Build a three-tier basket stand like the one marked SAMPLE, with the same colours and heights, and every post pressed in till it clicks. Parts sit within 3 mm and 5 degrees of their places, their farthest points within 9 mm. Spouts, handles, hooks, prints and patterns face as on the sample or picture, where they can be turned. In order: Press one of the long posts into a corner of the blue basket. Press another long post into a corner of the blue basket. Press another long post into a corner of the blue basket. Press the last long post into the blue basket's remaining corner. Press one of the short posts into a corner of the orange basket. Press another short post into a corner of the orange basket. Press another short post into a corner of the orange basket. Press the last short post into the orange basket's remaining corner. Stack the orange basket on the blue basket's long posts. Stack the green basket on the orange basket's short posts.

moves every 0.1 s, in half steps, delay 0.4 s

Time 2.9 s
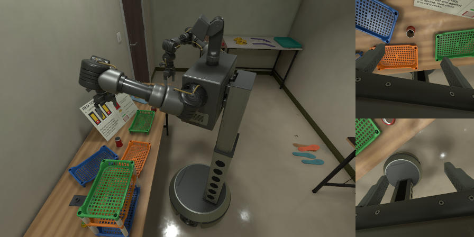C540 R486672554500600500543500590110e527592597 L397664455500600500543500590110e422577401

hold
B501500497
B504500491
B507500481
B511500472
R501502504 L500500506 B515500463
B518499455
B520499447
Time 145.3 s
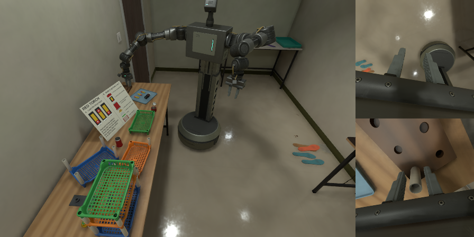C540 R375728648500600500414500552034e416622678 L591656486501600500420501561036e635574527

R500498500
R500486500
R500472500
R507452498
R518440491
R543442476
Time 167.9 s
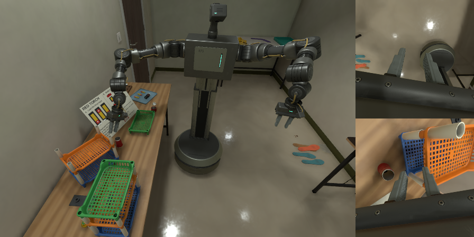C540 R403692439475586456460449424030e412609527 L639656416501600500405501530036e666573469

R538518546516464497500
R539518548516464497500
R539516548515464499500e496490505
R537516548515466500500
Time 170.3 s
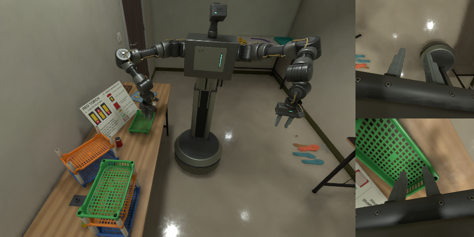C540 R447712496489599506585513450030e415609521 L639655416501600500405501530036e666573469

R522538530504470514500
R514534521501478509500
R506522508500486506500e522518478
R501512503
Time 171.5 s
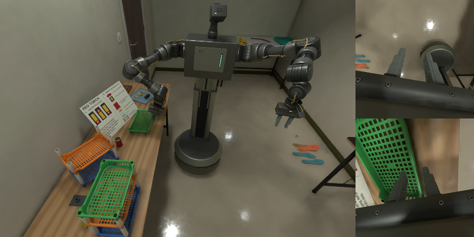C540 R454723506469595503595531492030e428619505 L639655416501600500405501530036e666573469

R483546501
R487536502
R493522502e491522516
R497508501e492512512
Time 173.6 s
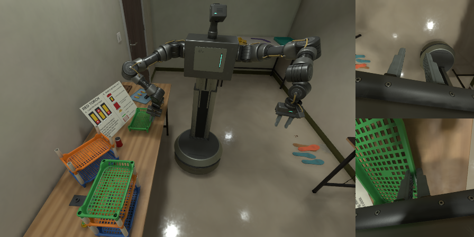C540 R450726506470595503595530491009e424623510 L639656416501600500405501530036e666573469

hold
R500486494
R502468486
R506446466499504502500e513452479
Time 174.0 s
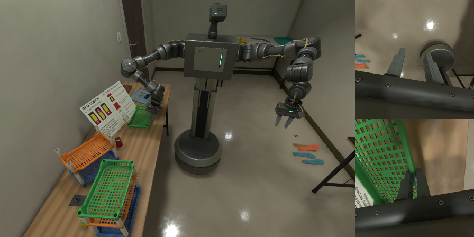C540 R450722507470595503595530491009e423619510 L639656416501600500405501530036e666573469

R512430449499508502500e526424464
R513420433499508502500e532412464
R515416427501508503500e527418473
R515418427502510501500e535414475
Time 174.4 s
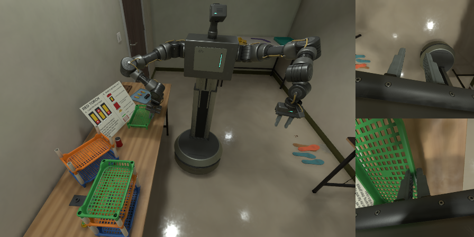C540 R450717505470595503595531491009e423617510 L639655416501600500405501530036e666573469

R513418426500510500500e538416479
R512416424499508502500e537426482
R513418425499508502500e541432484
R516420423499508502500e550428482
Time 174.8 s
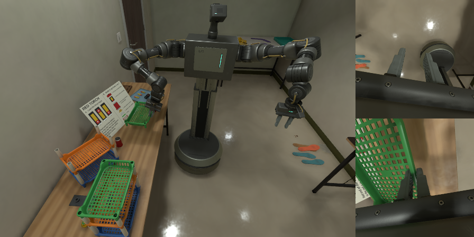C540 R453701491469595505594531485009e429601504 L639656416501600500405501530036e666574469

R516420423499508502500e552436483
R514426423499510502500e550454482
R513440426499510502500e555462480
R508476448499508502500e550474480
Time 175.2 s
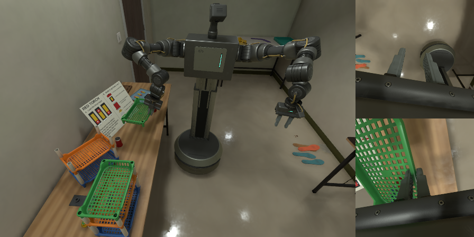C540 R456684475470595507593531478009e437585500 L639655416501600500405501530036e666573469

R506504468499506502500e533494483
R502512488e513504492
Re501504498
hold
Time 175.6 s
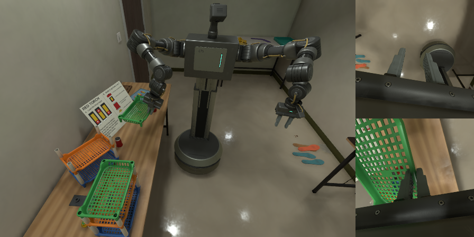C540 R459671460470595509591532472009e447575496 L639656416501600500405501530036e666573469

R499500502500500500500
hold
B502500499
B509500495
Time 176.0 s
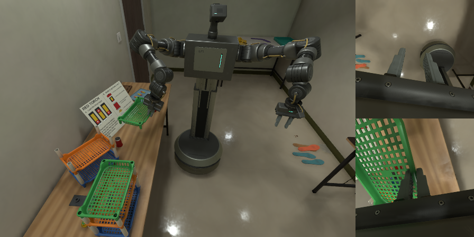C540 R459672457470595510590532470009e452574494 L639656416501600500405501530036e666574469

B519500490
B529500484
B537499479
L496504492 B545499474
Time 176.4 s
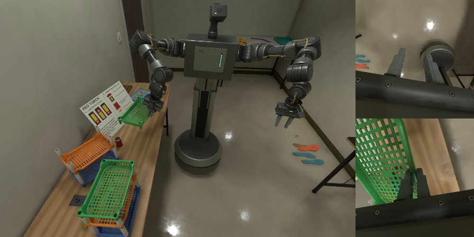C540 R459672457470595510590531470009e451574494 L639655415501600500405501530036e666573469

R496502499 B552499473
B557499470
B561498467
L498500499 B563498465
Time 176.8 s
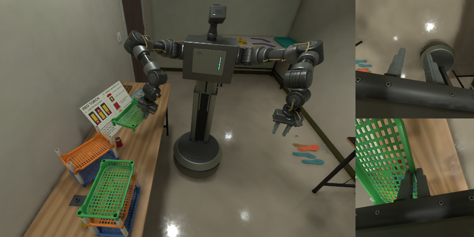C540 R450672449470595511588532465009e445574487 L627655398500600500406500535036e659574453

B564498466
B563498466
B561498467
B558498469
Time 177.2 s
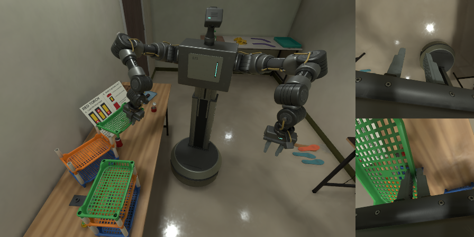C540 R432672436472595514585532457009e432575475 L604655367500600500410500544036e641574421

B551498473
B545499477
B538499481
B529499484
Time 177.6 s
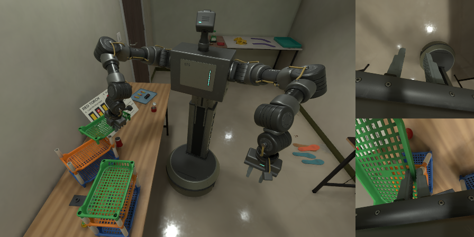C540 R411673423474595517580531448009e415575462 L575656337501600500415501553036e617574386

R505494504 L505498504 B519499489
L506496506 B510499496
L506496506
R505494504
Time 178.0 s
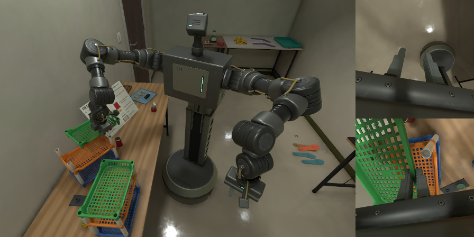C540 R397673415475595519576531443009e403574453 L554656318501600500419501559036e598573362

hold
hold
hold
R498502499
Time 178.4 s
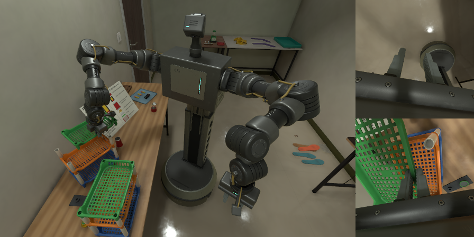C540 R394672414475595519575531442009e399574451 L550656315501600500420501560036e593574356

hold
hold
hold
hold
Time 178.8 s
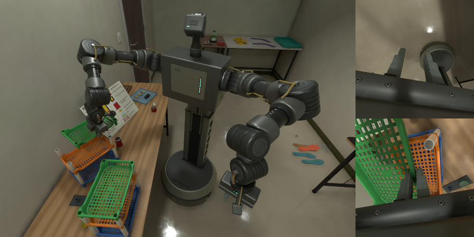C540 R394673414475595519575531442009e400574451 L550656315501600500420501560036e594574357

R498486499 B500500500
R498472493
R495460471
R488462446500502500500
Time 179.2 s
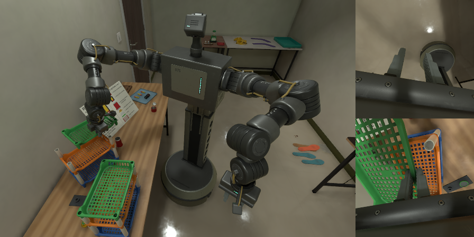C540 R394672414475595519575531442009e399575451 L550655315501600500420501560036e593574357

R481490427
R477520421
R480530437
R487522460
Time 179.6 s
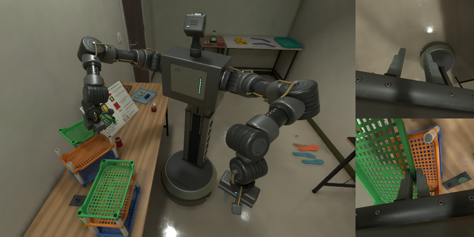C540 R393667410475595519575531442009e401572451 L550655315501600500420501560036e593574357

R495510484
hold
hold
hold
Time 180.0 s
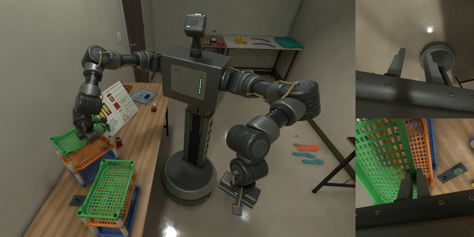C540 R389670396476595520575531441009e409578440 L550656314501600500420501560036e593574357

hold
R501510498
R501520498
R500526500
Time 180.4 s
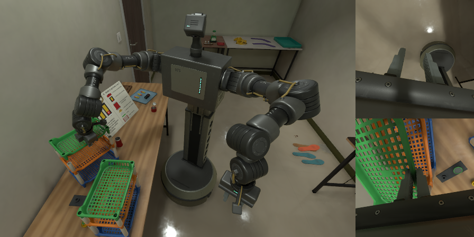C540 R389671395476595519575531441009e410580438 L550655315501600500420501560036e593573357

R500524500
R500522500
R500520500
R500518500
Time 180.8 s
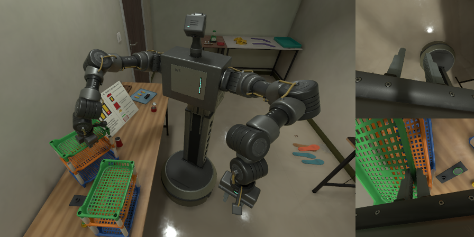C540 R389673395476595519575531441009e411581437 L550656315501600500420501560036e593574357

R500514500
R500508500
R500504500
hold
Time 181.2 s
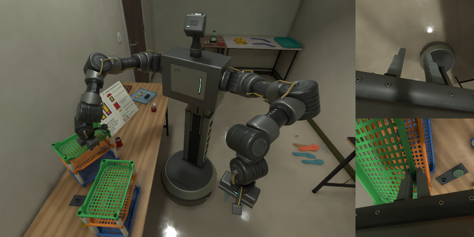C540 R389678395476595520575531441009e410585437 L550656315501600500420501560036e593574357

hold
R500498500498502499500
hold
hold
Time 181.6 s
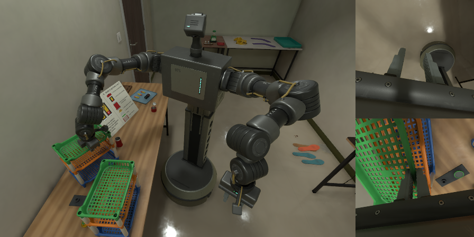C540 R389680395475595520575532441009e410586436 L550656315501600500420501560036e593574357

R500502500500500500521
hold
hold
hold
hold
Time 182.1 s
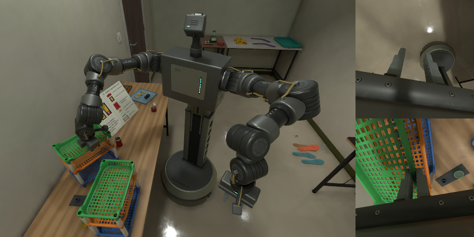C540 R389680395476595520574531441009e410586436 L550656315501600500420501560036e593574357

hold
hold
hold
R502498501
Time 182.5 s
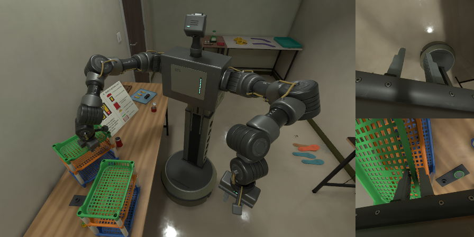C540 R389680394476595520574531441024e410587436 L550656315501600500420501560036e593574357

R503488499
R505478497
R508466494
R513456492500500500540
R514450490
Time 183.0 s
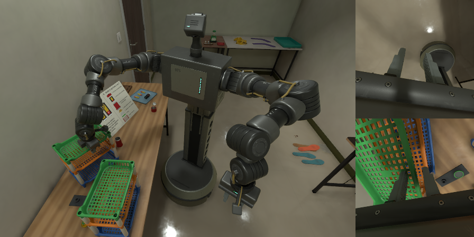C540 R389680395476595520574531441030e410586436 L550656315501600500420501560036e593574357

R514448490
R518440491e525458500
R522430490
R525424489
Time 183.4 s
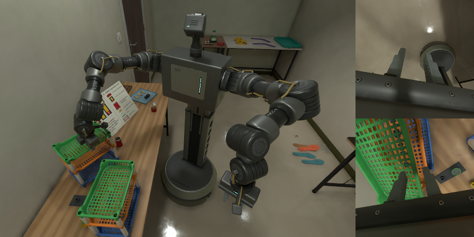C540 R391672393476595520574531441040e412583436 L550656315501600500420501560036e593574357

R525426489e540452500
R519444492e536460499
R512464495e523476499
R504482499
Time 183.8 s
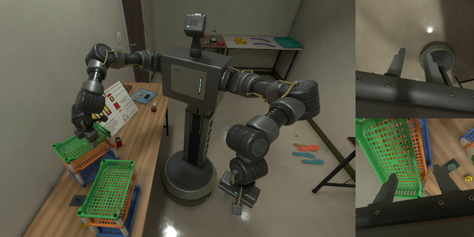C540 R395659391476595520574531441070e417574436 L550656315501600500420501560036e593574357

R500494500
hold
hold
hold
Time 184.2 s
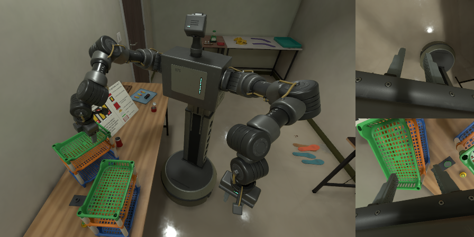C540 R398649389476595519574531441070e423567435 L550656315501600500420501560036e593573357

hold
hold
hold
hold
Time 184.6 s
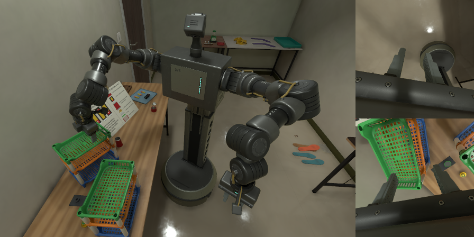C540 R398648389476595520574531441070e424566435 L550656315501600500420501560036e593574357

hold
hold
hold
hold
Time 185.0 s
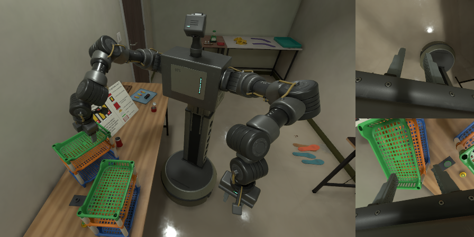C540 R398648389476595520574531441070e424566435 L550656315501600500420501560036e593574357

hold
hold
hold
hold
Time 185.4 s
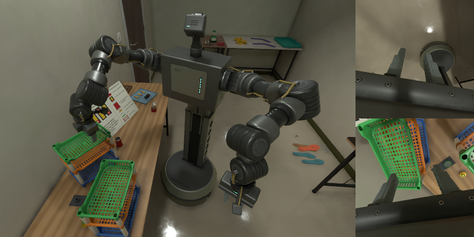C540 R398648389476595520574531441070e424566435 L550656315501600500420501560036e593574357

done
